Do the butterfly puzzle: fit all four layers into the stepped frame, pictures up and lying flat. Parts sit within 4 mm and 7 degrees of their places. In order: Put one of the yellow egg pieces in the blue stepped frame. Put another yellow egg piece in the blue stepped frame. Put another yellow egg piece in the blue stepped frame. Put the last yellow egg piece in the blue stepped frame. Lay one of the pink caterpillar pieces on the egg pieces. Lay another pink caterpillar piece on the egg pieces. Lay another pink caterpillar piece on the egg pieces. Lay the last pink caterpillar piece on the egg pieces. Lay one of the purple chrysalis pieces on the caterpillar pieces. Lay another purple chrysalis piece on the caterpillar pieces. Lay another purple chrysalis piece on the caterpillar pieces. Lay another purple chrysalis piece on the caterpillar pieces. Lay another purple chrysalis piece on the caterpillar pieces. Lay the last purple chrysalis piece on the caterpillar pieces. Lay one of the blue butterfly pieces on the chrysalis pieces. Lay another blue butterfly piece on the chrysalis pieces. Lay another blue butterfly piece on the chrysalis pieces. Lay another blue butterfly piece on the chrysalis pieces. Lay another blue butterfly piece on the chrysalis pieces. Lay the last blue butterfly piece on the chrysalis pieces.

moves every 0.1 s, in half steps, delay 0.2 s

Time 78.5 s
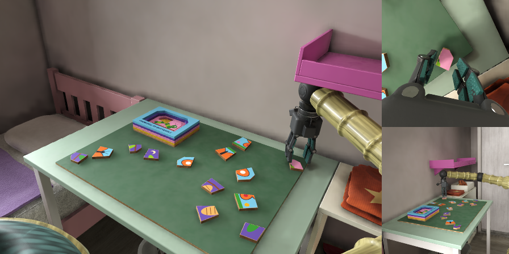C529 R593639461499600500600501494048e618601345

hold
hold
R498500501
hold
R496498500
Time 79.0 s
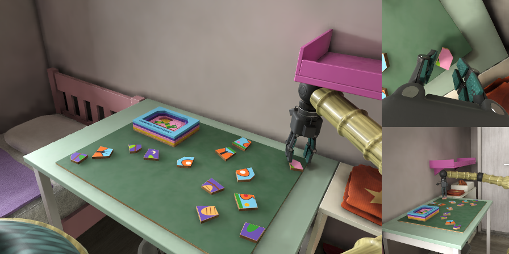C529 R593639461500600500600500494048e618601345

hold
hold
hold
R497504499
R497512499
R499520498
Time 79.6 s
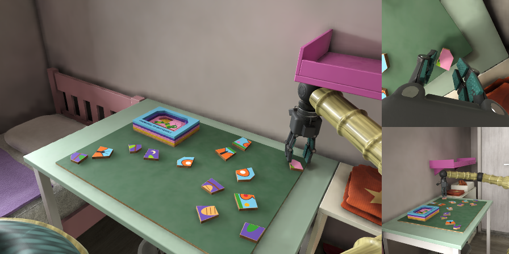C529 R592639461500600500600500494048e618601346

R499522498
R497520499
R497516499
R497510499
R499506498
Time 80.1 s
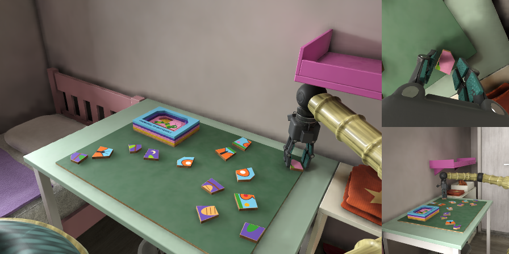C529 R592645461500600500600500494048e618602345

hold
hold
R498498501500498500488
Re500506500
hold
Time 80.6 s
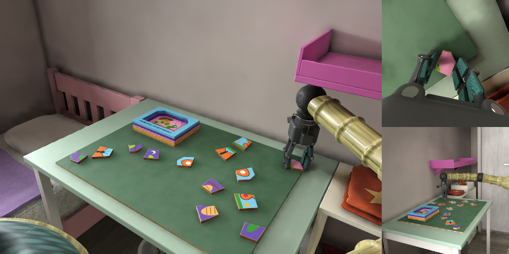C529 R592646461500600500600500494047e618602345

hold
hold
R499498498500500500496
hold
hold
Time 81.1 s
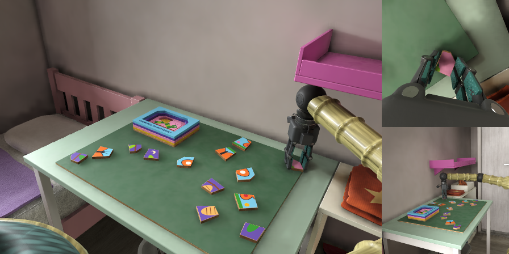C529 R592646461500600500600500495038e618603345

R498498501
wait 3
R498496501
hold
R497498499
hold
hold
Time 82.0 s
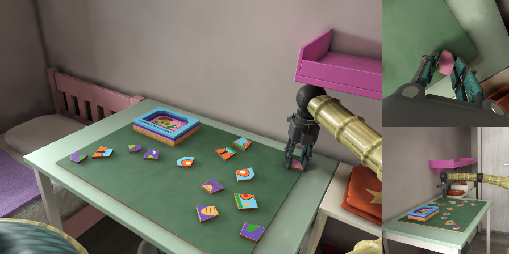C529 R592646461500600500600500495038e618603345

R498488501
R495476503
R482466509502496499500
R464464518502492499500
R436474537504486498500
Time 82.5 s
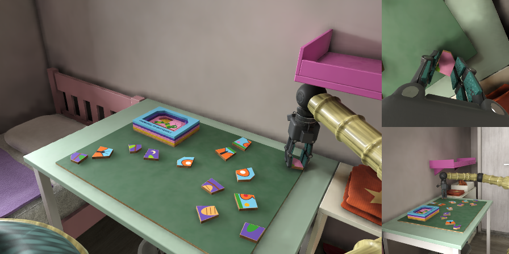C529 R591643461499600500600501495038e618602346

R410488552505480497500e472496564
R396494559505474497500e465498573
R390490562505472497500e460492576
R389480565507472496500e456484576
R388480566507474496500e448484580
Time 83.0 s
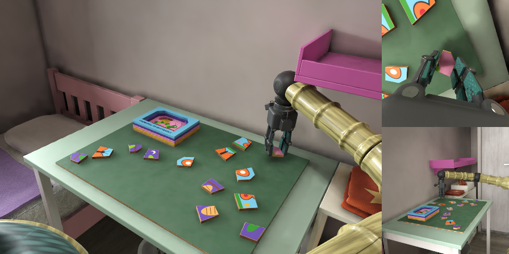C529 R571638474501600503599498513038e610599363

R388478566507474496500e444484580
R387480564507472496500e439488580
R385480565507472496500e434482578
R388482566507472496500e431484575
R389486565507472496500e429490572
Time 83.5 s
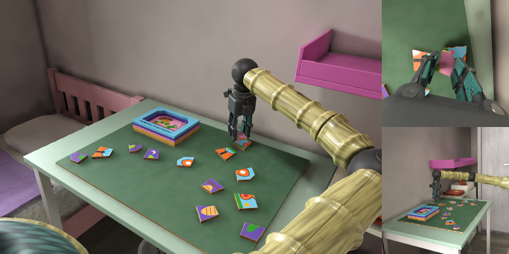C529 R543633490503600509593494536038e597596381

R388494563506474495500e423490570
R388500563506474495500e418488568
R388500566506472495500e413492567
R391492564506472495500e407490565
R391486564506474495500e403488560
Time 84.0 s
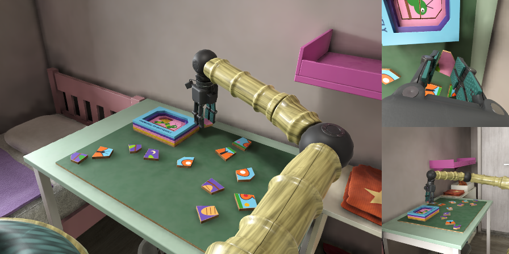C529 R513631508504599514581488558038e576592401

R393488563508476494500e402488554
R400496559508476494500e405494548
R424512545506480495500e428504534
R450524530504488498500
R474526515502494499500
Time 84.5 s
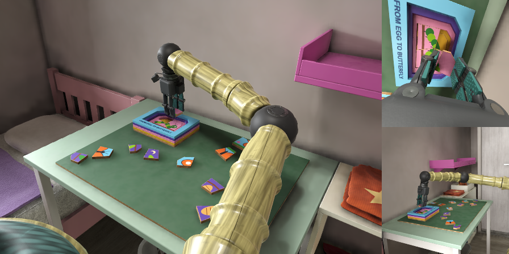C529 R484629525506598520564481575038e550590417

R491520505
R497512499
hold
hold
R500498500
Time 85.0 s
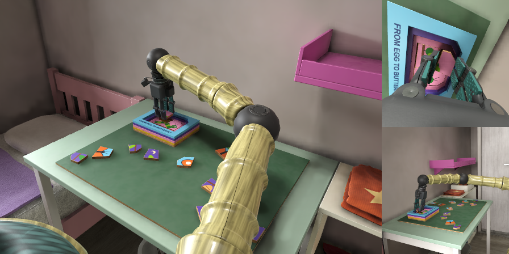C529 R477634529506597522559479578038e543592420

R502498499
hold
hold
R500498500
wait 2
R499500498
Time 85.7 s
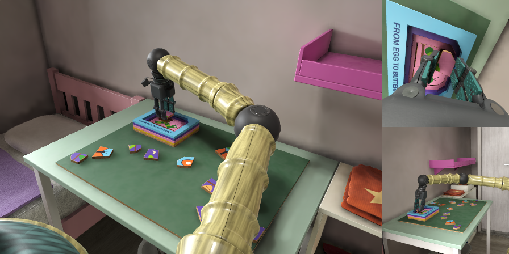C529 R477634529506597522559479578038e543591420

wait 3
R500506500
R500512500499500498500
R500516500498502496500
R497516499
R497512499e497510504
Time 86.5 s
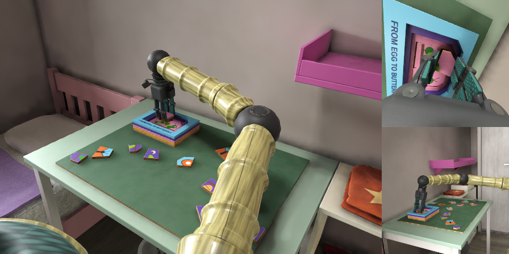C529 R478636529507597521559479578038e543592420

R500506500e499508503
R501504497e503506501
hold
R499500494
R499500494
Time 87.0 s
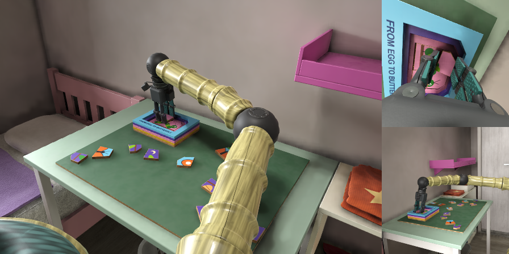C529 R478638529508598521559479578038e543594420

R500502496497500499500
R499502498494500496500
R500502500491500496500
R500502500492500497500
R500502500495500498500
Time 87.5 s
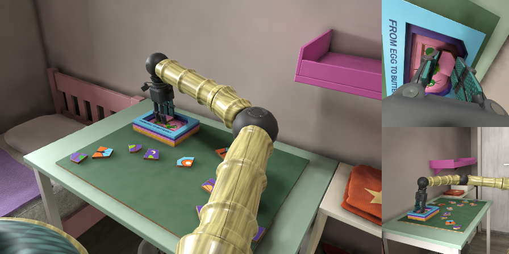C529 R477638528509598518559480579038e542593420

R500502500496500497510
R499502498497500499505
hold
R502500499
R498500501
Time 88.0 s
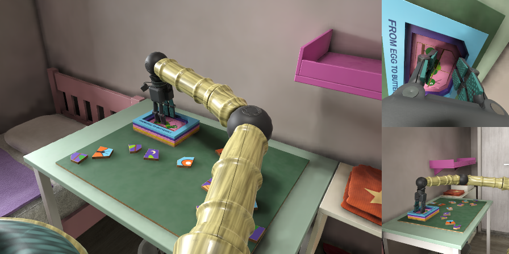C529 R477639528510599514558483579044e539593421

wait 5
R500500500
hold
R504500498
hold
hold
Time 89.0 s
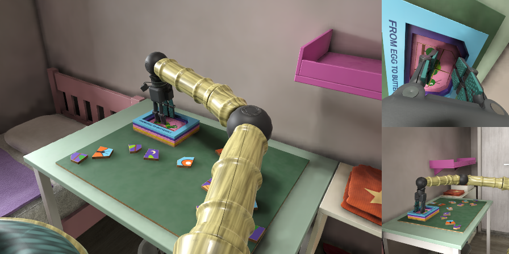C529 R477639528510599514558483579044e539593421

R496488497500502500500
R495474489500504500500
R491464464499514503500e521488489
R488462437498526505517e540490482
R486476406496540509500e559496475
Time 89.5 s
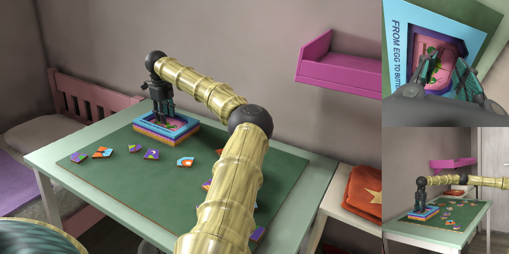C529 R477636527510599514560483578044e539591421

R482490384495550512500e570500469
R481500369493556513500e574504465
R482500366492558511500e568508466
R482498368490558512500e562508467
R484502376489556510500e551510472
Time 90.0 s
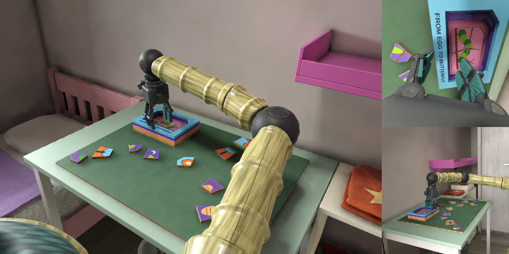C529 R473632501506599509586490551061e555590414

R488518401490544507500e540514477
R490534431491530505500e529514483
R494534462495516503500e514516493
R497524486496506502500
R498512496
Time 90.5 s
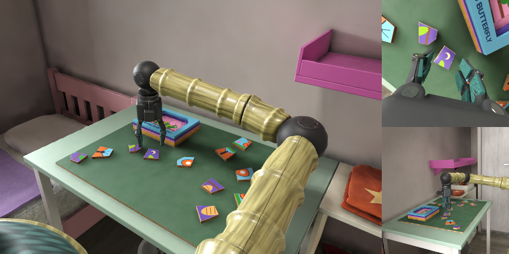C529 R469635473501600502600499510061e568593407

hold
hold
hold
R497500499
hold
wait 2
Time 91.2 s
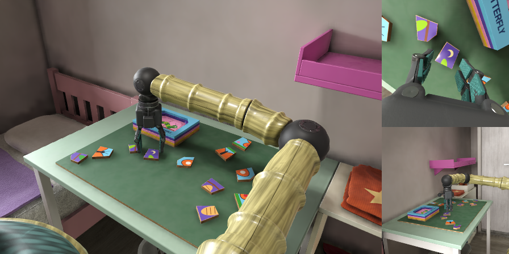C529 R469639471500600500600500507061e569595407

R498508501500502500500
R498516501
R500524500
R502526499
R502524499e499518503
R500520500
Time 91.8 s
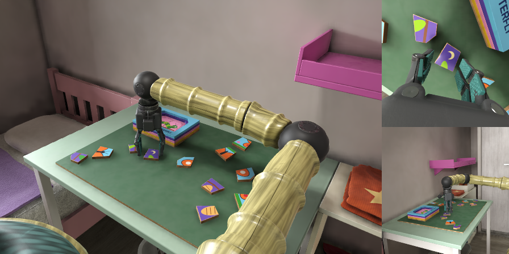C529 R469643471500600500600500506061e569596407

R498514501
R500506500
R500502500
R500500500500502500488
hold
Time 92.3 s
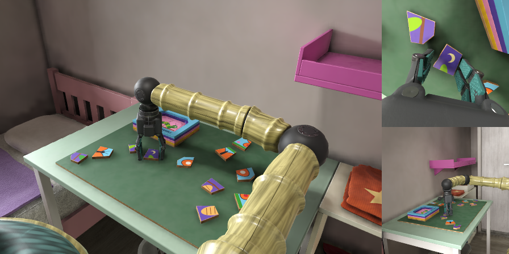C529 R469646471500600500600500506061e569598407

hold
hold
hold
R499500498500500500496
hold
hold
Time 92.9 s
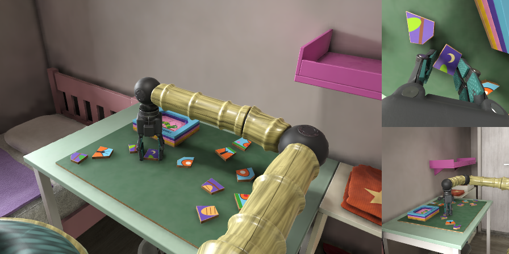C529 R469646471500600500600500505051e569598407

R498500501
hold
hold
hold
R498500501
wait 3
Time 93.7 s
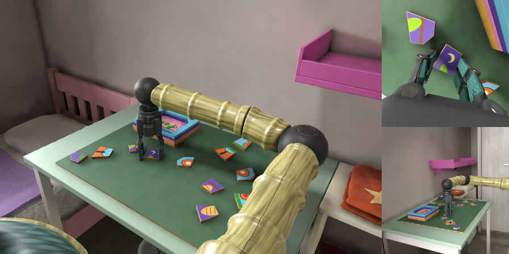C529 R469646472500600500600500505051e569598407

R499490498
R500474500499496498500
R502448508499484498500e494476501
R506428517501466497500e488470504
R514428531500442496500e480474510
R517440543497422495500e477476512
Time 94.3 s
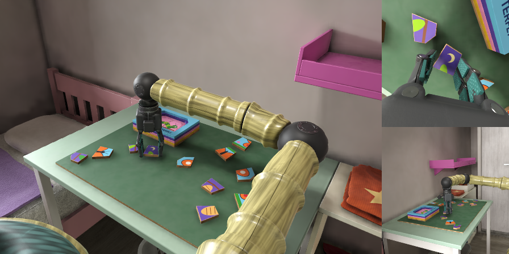C529 R469641472500600500599500511051e568595407

R519464546496412493500e477484512
R519486546496410493500e476496514
R520498548496410493500e478500514
R520500548495410494500e476500514
R519500546494410492500e477496512
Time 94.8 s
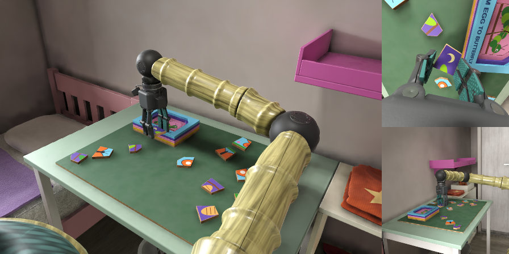C529 R473628483505600499569497573051e563591410

R518500545492412493500e475494513
R518502545490412494500e477474507
R518500545490412494500e475470508
R521498546490412494500
R519500546488412495500
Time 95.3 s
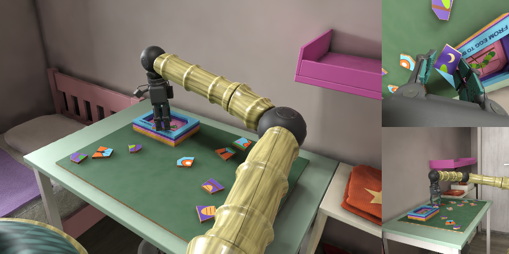C529 R479628496512599498492503600051e556588413

R519500546487412496500e472496512
R518500545487414496500e470482511
R515506539487424496500e470462504
R513512529489442496500e475466504
R506518517495464498500e489488501
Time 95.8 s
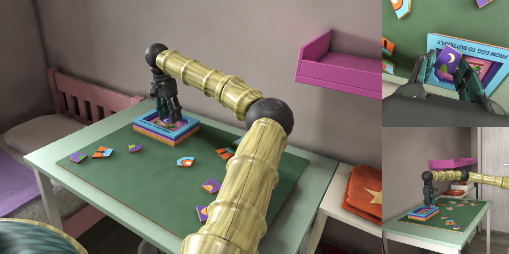C529 R485628508518598498423516561051e548584416

R504522507499484498500
R503516501
R499506498500500500500
hold
R496498500
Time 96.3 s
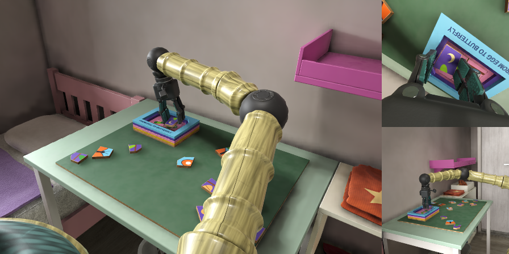C529 R487633513521598499409521535051e545580417

R498500501
hold
hold
hold
R500504500496500497500
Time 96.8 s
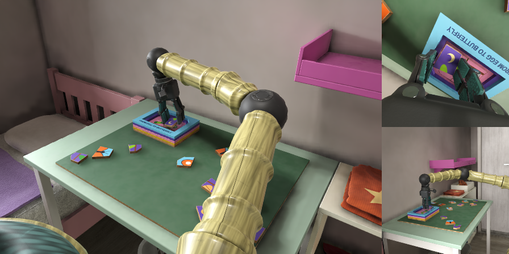C529 R486633513521598498409520535051e545580417

R500510500496500496500
R498516501496502496500
R500518500
R500514500
R502508499
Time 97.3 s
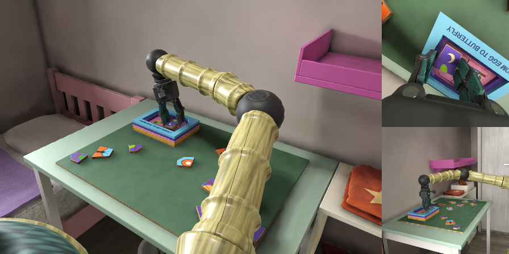C529 R486635513523597495409523535051e542581418

R499504498497500499500
R499502498493500499500
R497502499495500498500
R500500500497500499510
R499500498499500498505
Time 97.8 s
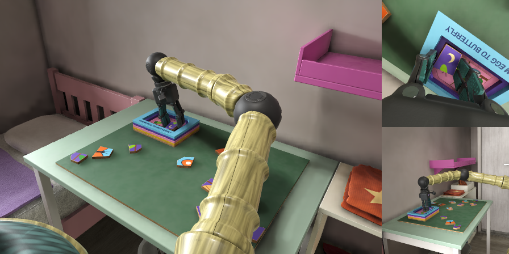C529 R487637513524597492410525535051e541582419

hold
R498498501500500500500
R498498501
hold
hold
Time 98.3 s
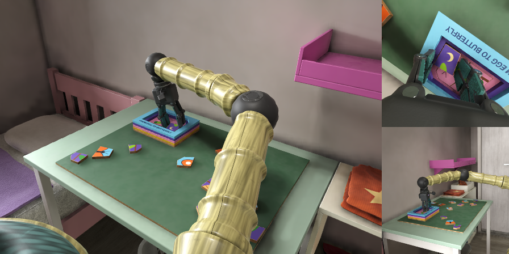C529 R487637513525596491410526534056e540582419

hold
R498488501
R496478504501502502500
R493466517506504512500
R494464532510508524506
R501472542512512532500
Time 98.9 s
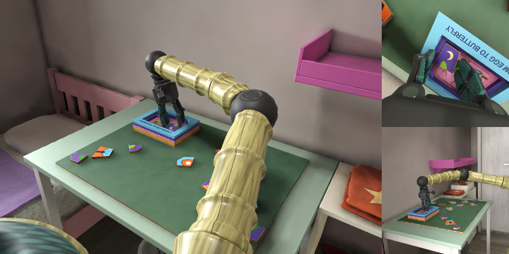C529 R486635513524597491410526535056e539581419

R501486542512512532500
R502494526508508521500
R500498509
R501500502
R500500500
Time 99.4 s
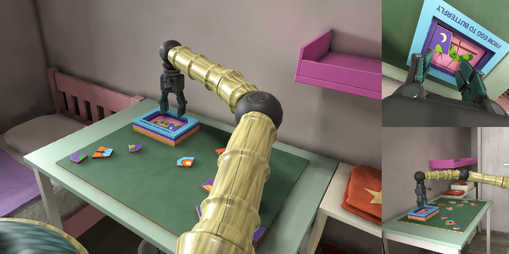C529 R486629522501600499410501544062e543582418

hold
hold
hold
hold
Re503512501
Re504522503
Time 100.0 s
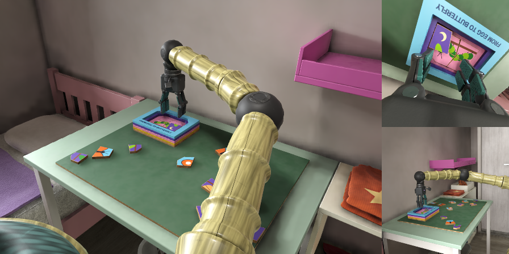C529 R486629523500600500410500544062e543582418

hold
hold
hold
hold
hold
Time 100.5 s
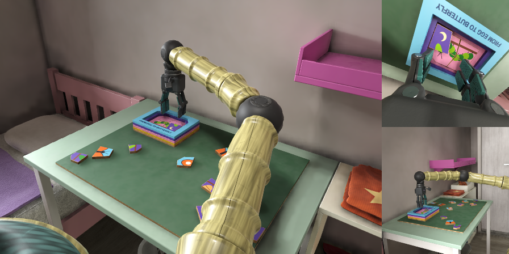C529 R486629523500600500410500544062e543585418

R501500497
R501502493500502500500
R505514475500506500500
R513526451500510500500e558512477
R522518419500516500500e587512460
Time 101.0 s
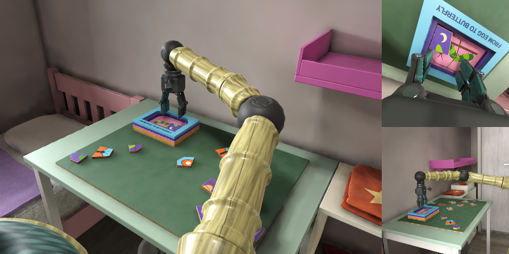C529 R486631520500600500411500546062e546585417

R527506394501522502500e604504445
R529498380501526502500e605500438
R532496376498526501500e597500435
R533496376497526499500e591496432
R536496372497528499500e588496426
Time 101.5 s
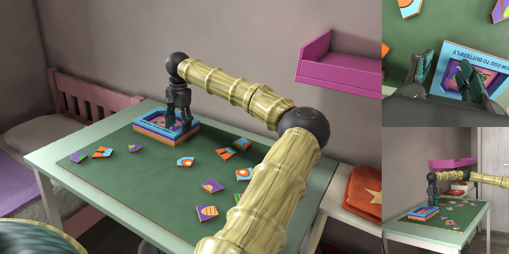C529 R493633493500600501422499562062e572586403

R534486373496528502500e581496425
R533480374496526502500e578498423
R533484374498526501500e569502425
R533494374497526499500e569506420
R533500374496528500500e561508422
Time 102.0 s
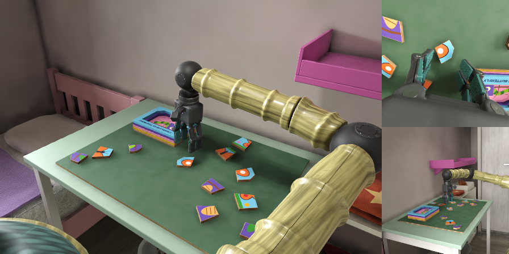C529 R501631463500600502438499578062e590585386

R533500376496528500500e560510418
R534502373497526499500e556514416
R533502374498526501500e552520413
R531502379496526502500
R529508389496524500500
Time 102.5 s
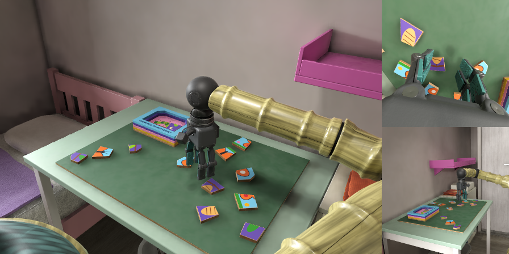C529 R511631425500600502461498592062e610589359

R523522412497518499500
R515536441497512499500
R507534470
R501522488498502501500
R499510498
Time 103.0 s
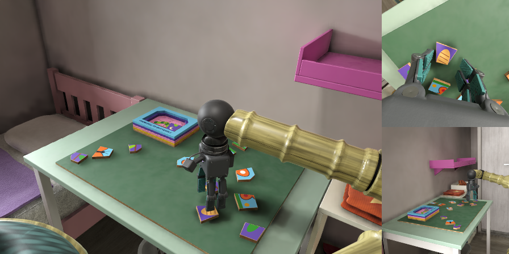C529 R516638406500600501475499597062e618594343

hold
hold
hold
hold
R498508501
R498516501499502498500
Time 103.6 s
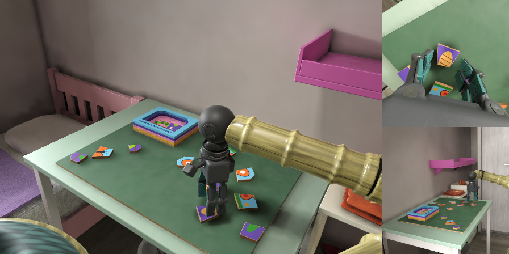C529 R516639405499600500475499597062e618594343

R498522501
R498524501
R500524500
R500520500
R499512498
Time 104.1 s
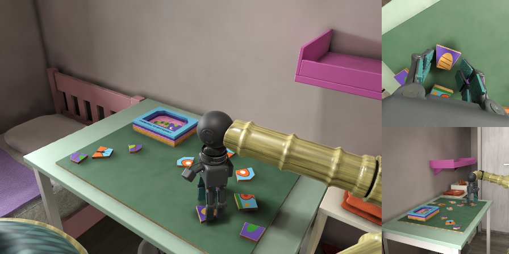C529 R516644406500600500476500597062e618596343

R499506498
hold
hold
R500500500500500500489
hold
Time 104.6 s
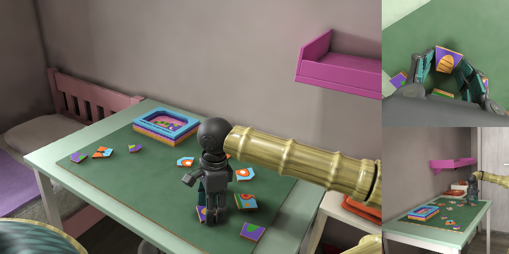C529 R516647405500600500476500597062e618596343

hold
R497498499500500500496
hold
hold
R500500500
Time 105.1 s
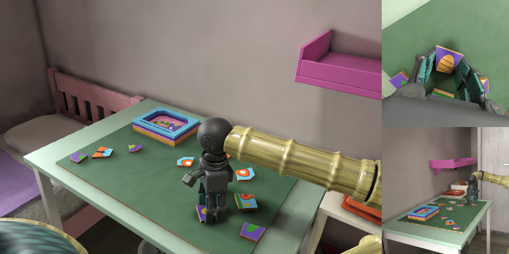C529 R516647405500600500476500597053e618596343

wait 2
R498488501
R497474504e498498505
R493452517500498500500e490490521
R487438536500494500500
R474446569499488498500
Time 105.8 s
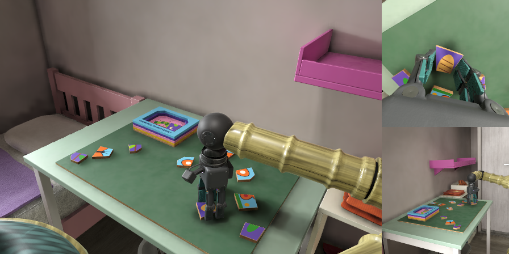C529 R516643406500600500476500597053e618596343

R464468597499482498500
R458484613499478498500e446474597
R457492618499476498500e439482600
R456494621501476497500e436480595
R455496624501478497500e433482590
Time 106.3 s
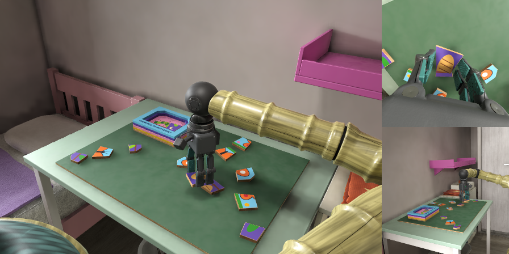C529 R507632432501600498460503591053e605587367

R455502624501478497500e430490587
R455508624501476497500e426494584
R455508624501476497500e421498583
R454502622500476500500e418496577
R454502622500478500500e414496573
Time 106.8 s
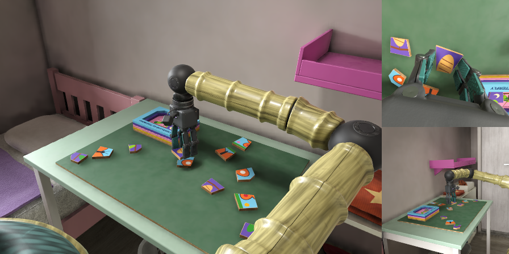C529 R495633466504600496441505580053e585584392

R457500623501478497500e406498572
R457500623501476497500e402498567
R458500622501476497500e397500563
R459502619502478499500e390504562
R461502609502480499500e391506555
